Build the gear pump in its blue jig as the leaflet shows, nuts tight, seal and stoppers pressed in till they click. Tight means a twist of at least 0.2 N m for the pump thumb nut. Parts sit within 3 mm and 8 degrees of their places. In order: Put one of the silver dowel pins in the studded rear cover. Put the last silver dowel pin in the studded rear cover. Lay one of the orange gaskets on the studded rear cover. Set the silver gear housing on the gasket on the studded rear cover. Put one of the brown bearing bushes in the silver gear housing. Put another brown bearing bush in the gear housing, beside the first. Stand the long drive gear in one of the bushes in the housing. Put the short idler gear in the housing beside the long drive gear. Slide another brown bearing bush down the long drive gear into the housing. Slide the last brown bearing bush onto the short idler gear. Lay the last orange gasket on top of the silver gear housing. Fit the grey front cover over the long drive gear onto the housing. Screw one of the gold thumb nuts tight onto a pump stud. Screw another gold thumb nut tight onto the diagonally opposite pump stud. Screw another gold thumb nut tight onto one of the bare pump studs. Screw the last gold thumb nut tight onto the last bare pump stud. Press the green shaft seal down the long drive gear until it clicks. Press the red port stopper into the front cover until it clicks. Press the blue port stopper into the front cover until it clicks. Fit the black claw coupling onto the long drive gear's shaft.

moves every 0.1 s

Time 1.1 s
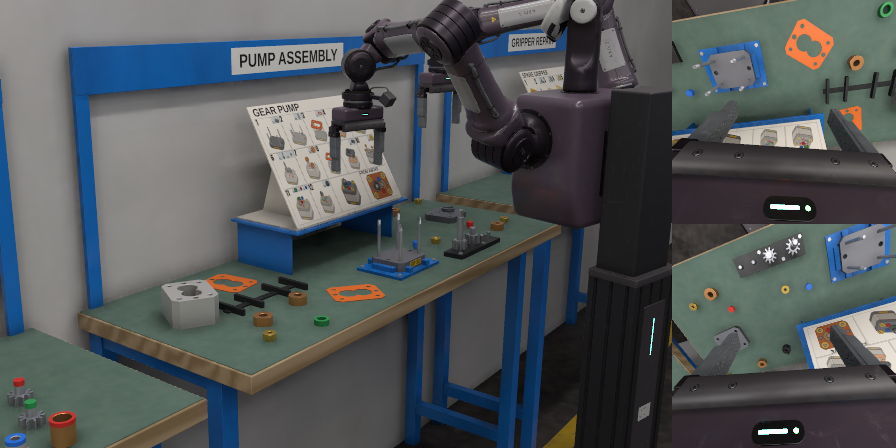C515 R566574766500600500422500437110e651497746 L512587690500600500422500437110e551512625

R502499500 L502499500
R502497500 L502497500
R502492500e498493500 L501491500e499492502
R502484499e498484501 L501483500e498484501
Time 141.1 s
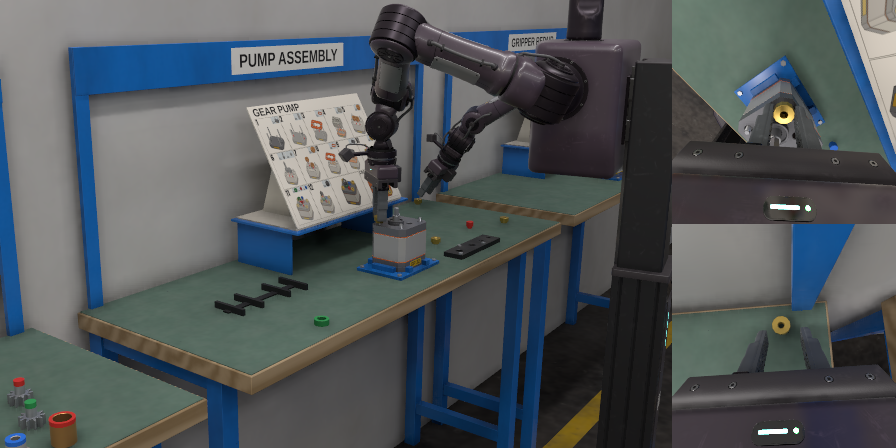C515 R571642873455583534561500579039e656544815 L526621711499600500487500599025e530513645

L500500499500559500500
L500500499501559500500e500501500
L500500499501558501500e499503500
L500500499500558501500e498504500
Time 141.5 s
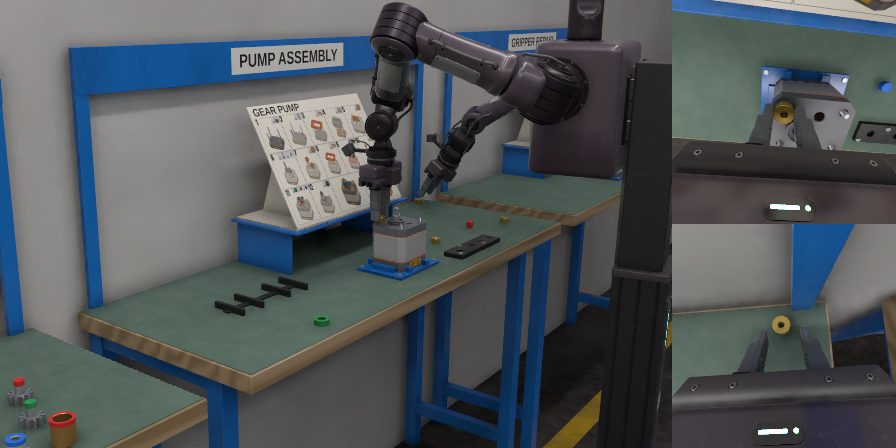C515 R571642873455583534561500579039e656544815 L526621711500600501569500572024e531513645

L500500499500558500500
L500500499500559500500e500501502
L500500499500559500500e499502501
L500500499500558500500e499503501
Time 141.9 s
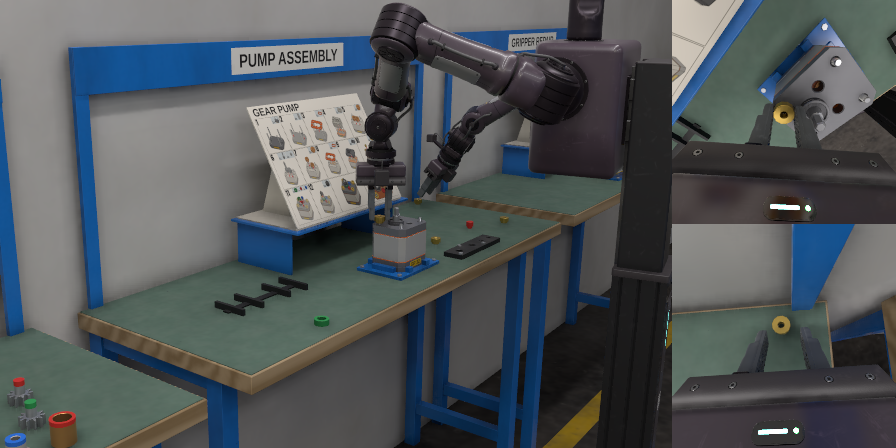C515 R571642873455583534561500579039e656544815 L526621711500600501600500492025e530513645

L501500499500558500500
L500500499500558500500e500500503
L501500499500559500500
L501500499500559500500
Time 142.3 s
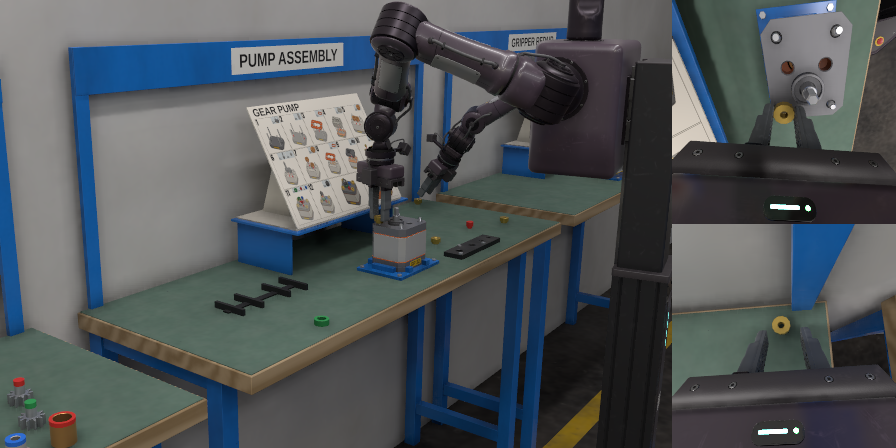C515 R571642873455583534561500579039e656544815 L526621710501600500557500418024e531512646

L501500499500555500510
L501500499500534500506
hold
hold
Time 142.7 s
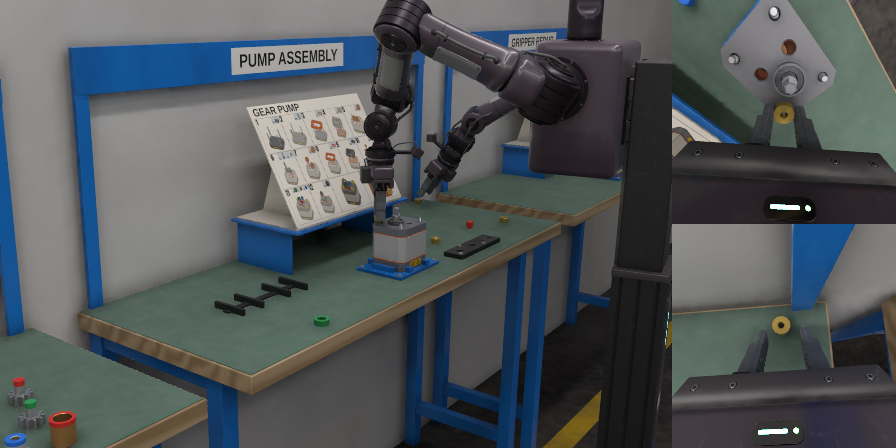C515 R571642873455583534561500579039e656544815 L526621711501600500508500400025e533509648

hold
L500499498
L500499498500496500500
L500499498500476500500
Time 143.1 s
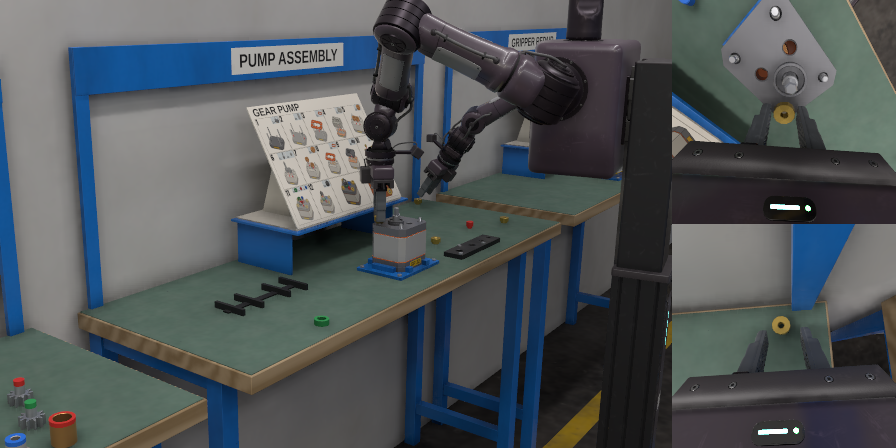C515 R571642873455583534561500579039e656544815 L526621711501600500511500401030e532509648

L501499499501454500500
L500498498501443500500
L500499498500442500500
L500499498500442500500
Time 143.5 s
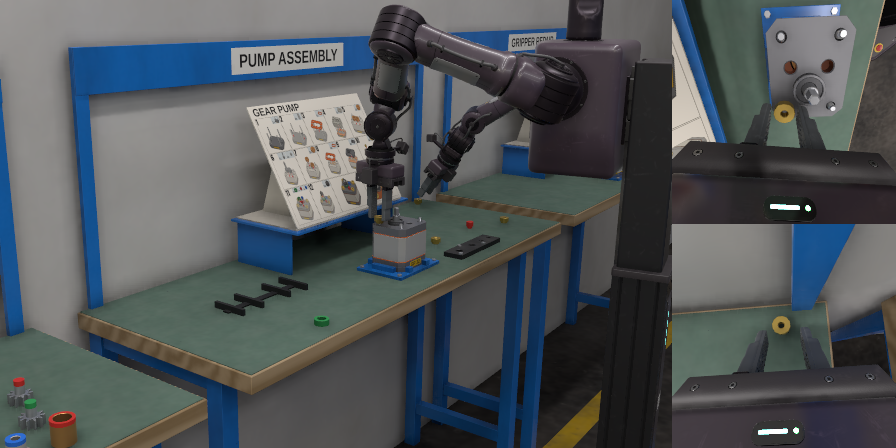C515 R571642873455583534561500579039e656544815 L526621711501600501577500437030e530515644

L501499499500441500500e496511498
L501499499500441500500
L501499498500442500500
L500499498500442500500
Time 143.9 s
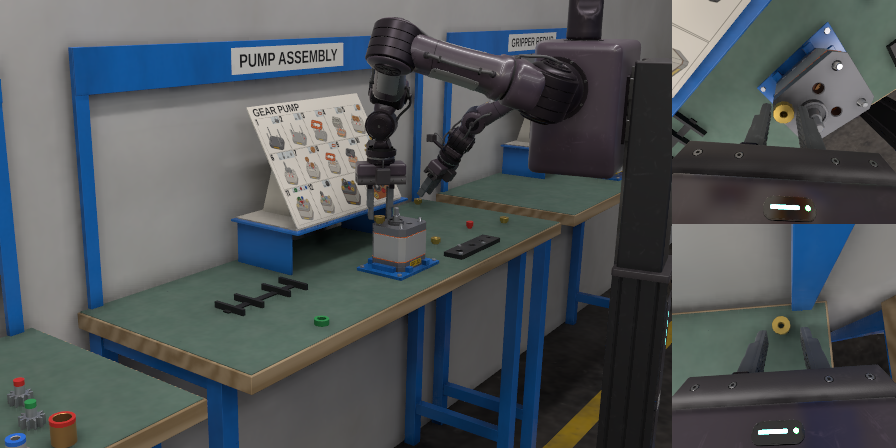C515 R571642873455583534561500579039e656544815 L527620711500600501598500520030e528520642

L500500498500442500500
L501500499501442500500e498510500
L501499499501441500500e499506501
L501499499500441500500e500500504
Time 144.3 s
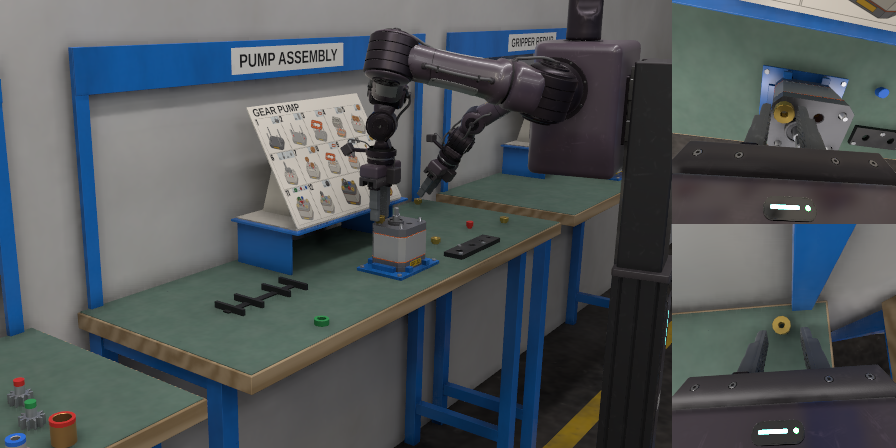C515 R571642873455583534561500579039e657544815 L526620711499600501546499589030e527525640

L500499498500442500500
L500499499500442500500e500499504
L500500498500442500500e500499504
L501500498500442500500e500498504
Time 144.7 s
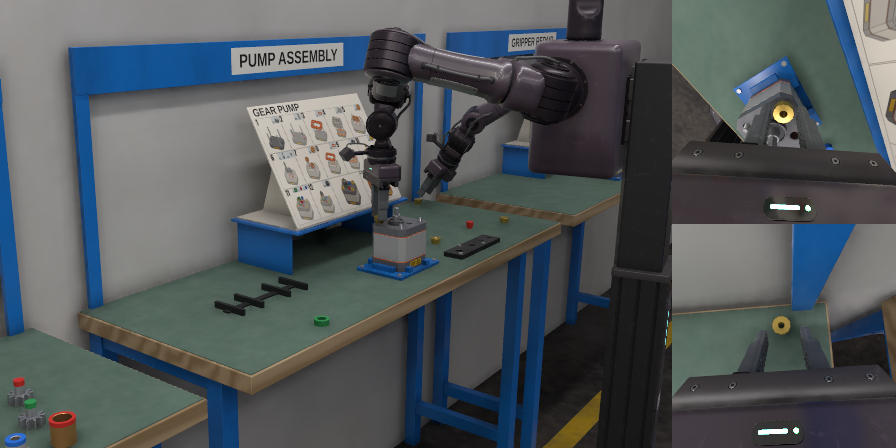C515 R571642873455583534561500579039e656544815 L526620711499600500461500592030e527525641

L501500498501441500500e500500503
L501499499501441500500e500500503
L501499499500442499500e500500504
L500499499500442499500e500501504
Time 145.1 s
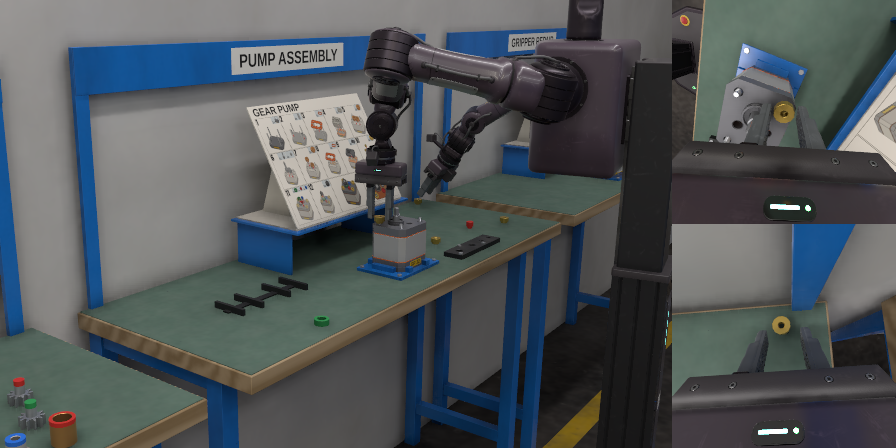C515 R571642873455583534561500579039e656544815 L526620711500600500404500528030e527524641

L500500498500442500500e500500503
L501500498500442500500
L501499499501442500500e500500502
L501500499501441500500e500499501
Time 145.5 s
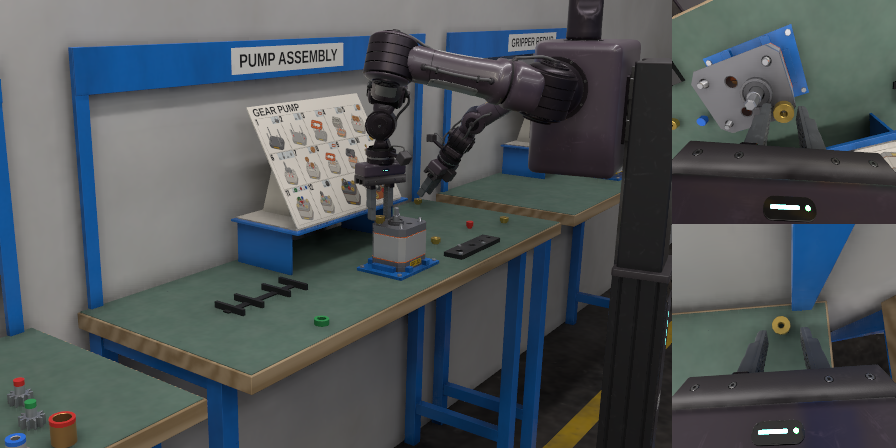C515 R571642873455583534561500579039e656544815 L526620711500600500418500443030e527525641

L501499499500446500470
L501499498500466499500
L501500498500488500500
L500500498500498500500
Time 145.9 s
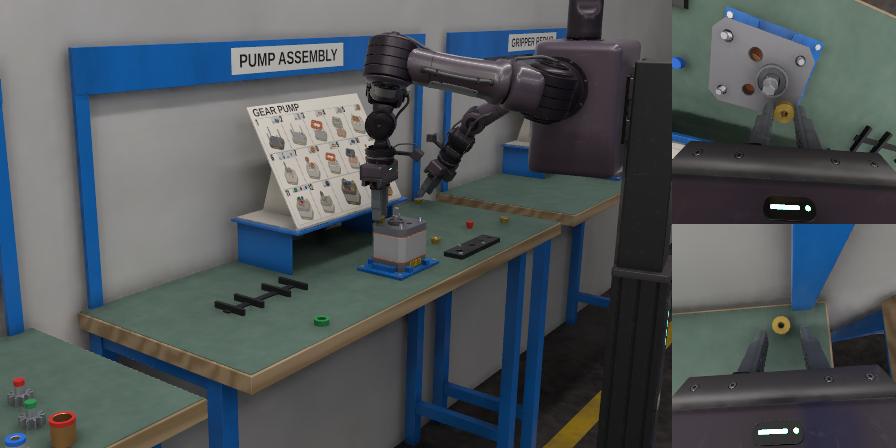C515 R571642873455583534561500579039e656544815 L526620711500600500457500410025e527526641

hold
hold
L500500498500525500500e502492506
L500500498500549500500
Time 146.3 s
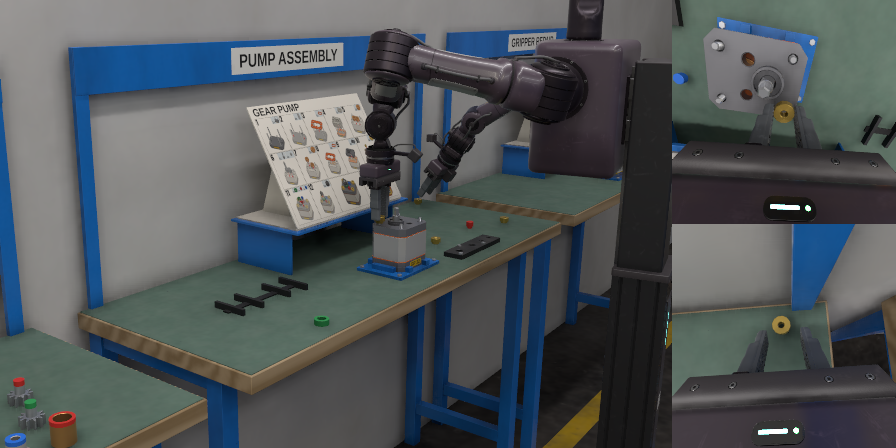C515 R571642873455583534561500579039e656544815 L526620711501600500436500423024e527525641

L500500498500558500500
L500500498500559500500e503488507
L500500499500558500500
L500500499500558500500
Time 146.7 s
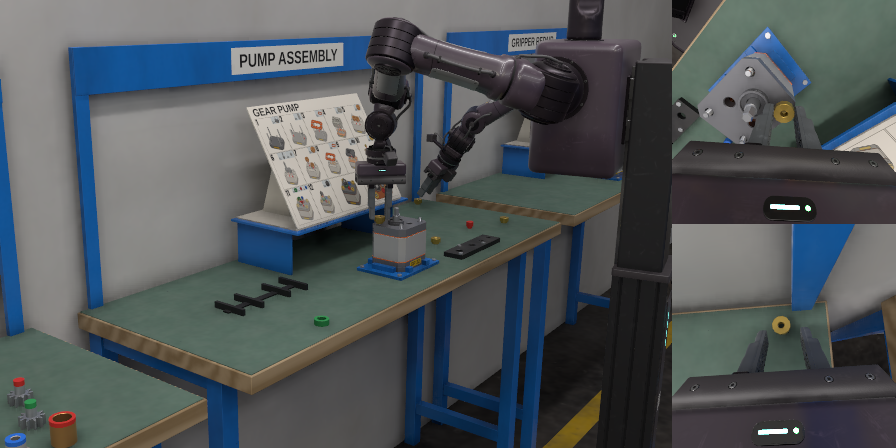C515 R571642873455583534561500579039e656544815 L526620711500600499400500500024e528520643

L500500499500559501500e504488507
L500500499500559501500
L500500499500558500500e506485510
L500500499500558500500e504490507
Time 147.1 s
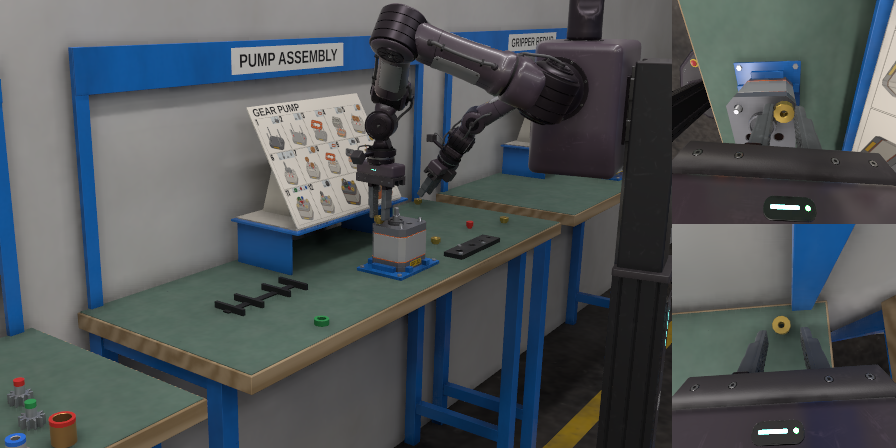C515 R571642873455583534561500579039e656544815 L526620711500600500437500578024e530514645

L500500499500559501500e501498503
L500500499500558501500e499502501
L500500499500558500500
L500500499500559500500e499502501
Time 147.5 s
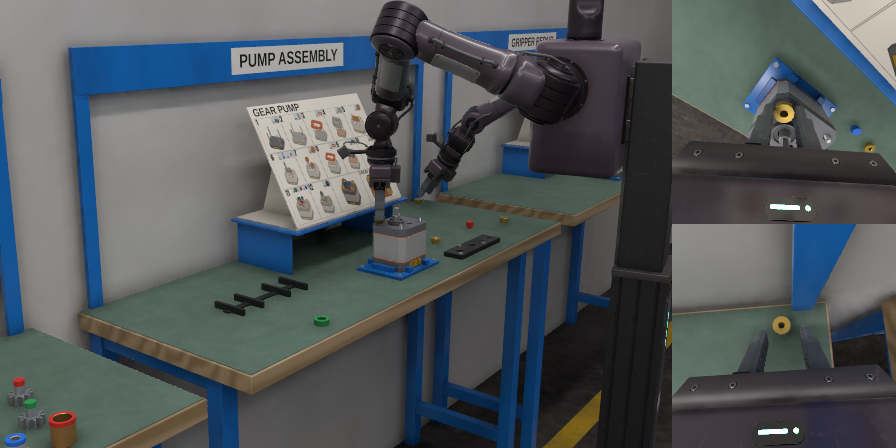C515 R571642873455583534561500579039e656544815 L526621711499600500521500598024e531513646

L500500499500559501500
L500500499500558500500e499503501
L500500499500558500500
L500500499500559500500e499503501
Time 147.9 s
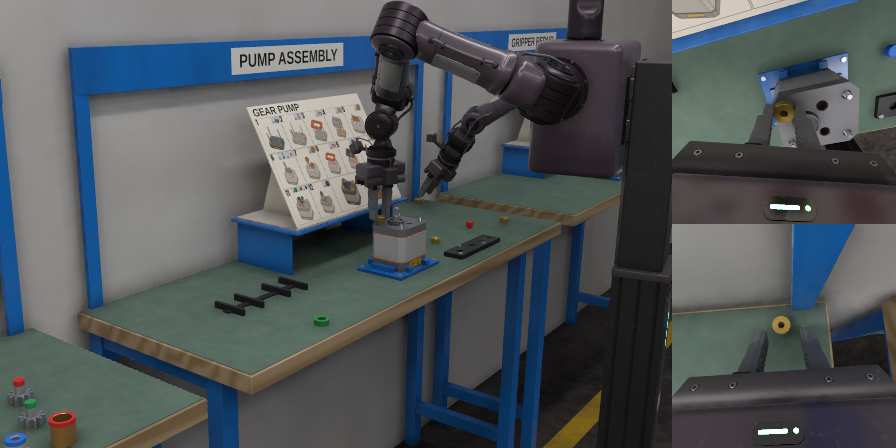C515 R571642873455583534561500579039e656544815 L526621711500600500589500546024e531513645

L500500499500559501500
L500500499500558500500e499502501
L500500499500558500500
L500500499500558500500e499502501
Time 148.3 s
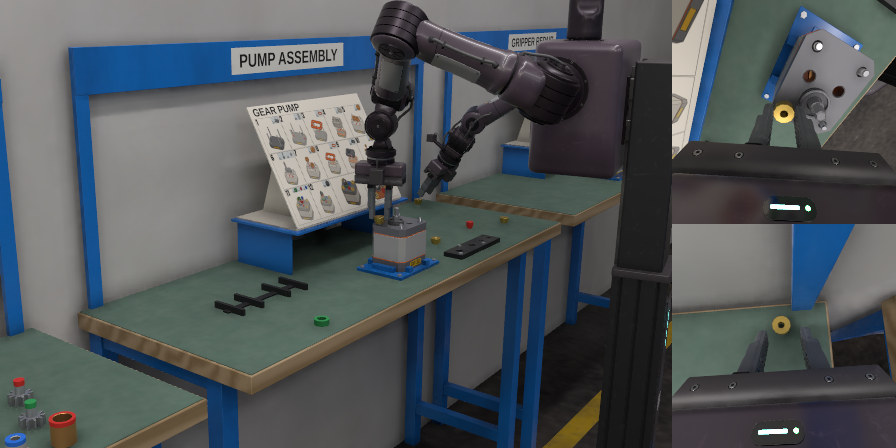C515 R571642873455583534561500579039e656544815 L526621711500600500592500460024e531512646

L500500499500559500500e499503502
L500500499500559500500e499502502
L500500499500558500500
L500500499500554500510
